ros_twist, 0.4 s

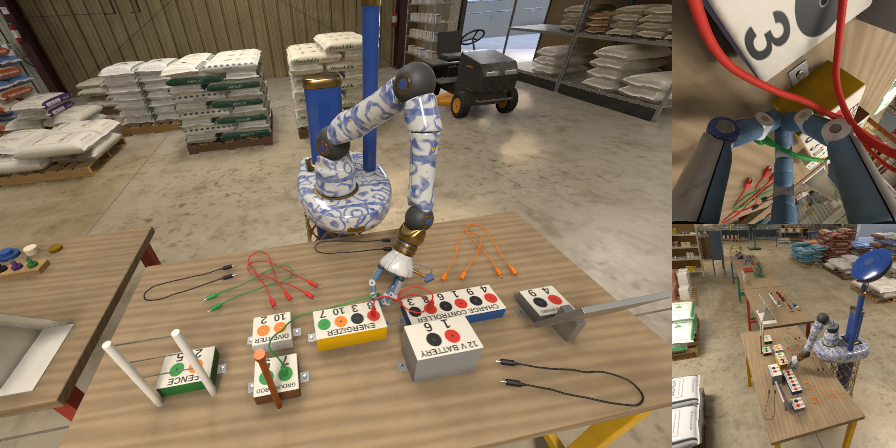R 475 54 41, 37 -49 -79, 46 -64 61, 0, tips 0 -9 146, 4 1 143, -8 4 145. Base. Camera 997 -110 714, -80 9 -60, 15 99 -6

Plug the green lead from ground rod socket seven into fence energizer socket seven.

twist: {linear: {x: -0.027, y: 0.027, z: 0.054}, angular: {x: 0.00, y: 0.00, z: 0.00}}
gripper: {position: 0.006}
thumb: {thumb_x: 0.000, thumb_y: -0.021, thumb_z: 0.011}
index: {index_x: 0.026, index_y: 0.015, index_z: 0.015}
middle: {middle_x: -0.027, middle_y: 0.014, middle_z: 0.015}
cmd_vel: {linear: {x: 0.000, y: 0.000}, angular: {z: 0.000}}
